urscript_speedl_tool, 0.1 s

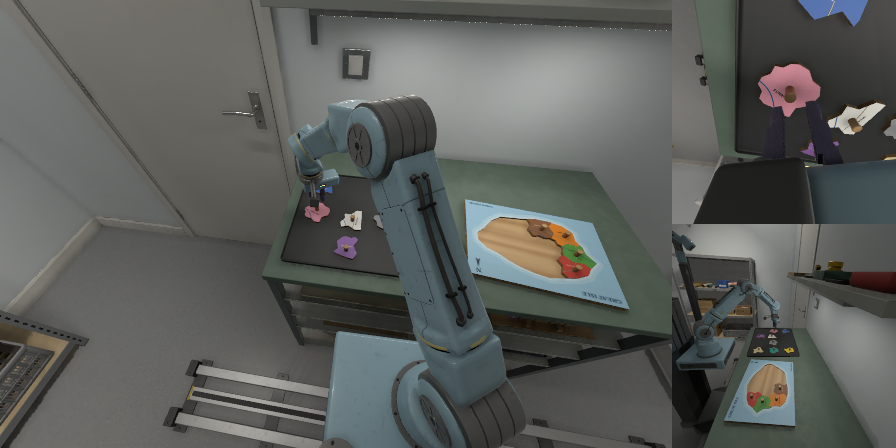R -70 574 537, 0 100 0, 94 0 35, 22. Base. Camera 638, 0 79 61, 100 0 0

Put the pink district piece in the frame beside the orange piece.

speedl(in_tool([0.007, 0.010, 0.070, 0.00, 0.00, 0.00]), a=5)
rq_move(175)
set_base([0.000, 0.000, 0.00])
